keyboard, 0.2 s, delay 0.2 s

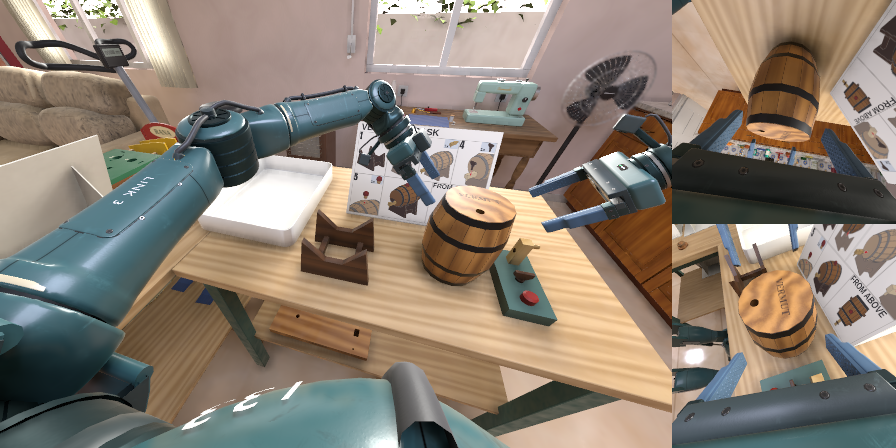R 403 257 350, -63 72 28, 40 0 92, 110. L 209 257 430, 63 72 -28, 40 1 92, 110. Base. Camera 485, 0 65 76, 100 0 0

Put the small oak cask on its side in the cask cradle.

R> a5 f26 w1 L> d3 f27 s1 q1 l1
